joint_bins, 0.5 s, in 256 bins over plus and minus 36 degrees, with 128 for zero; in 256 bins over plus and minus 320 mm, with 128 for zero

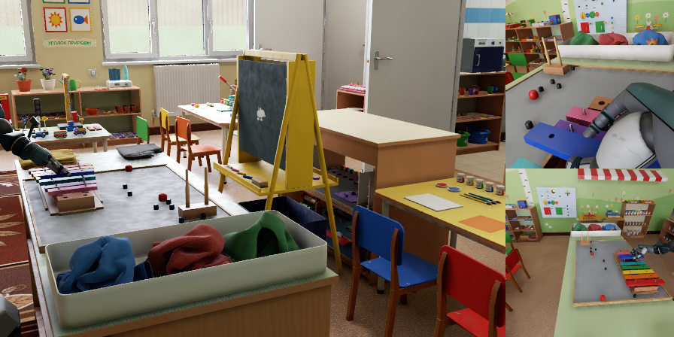R joints -50 21 130 -28 61, 392 458 98, -8 73 -68, 99 10 0, 15, tips 16 26 124, 15 67 125, 7 45 62. Torso joints 471. Base. Camera 2152 276 534, -88 41 -25, 42 91 0

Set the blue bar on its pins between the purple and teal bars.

128 138 129 117 128 0 128 129 128 128 127 128 128 128 128 128 128 128 128
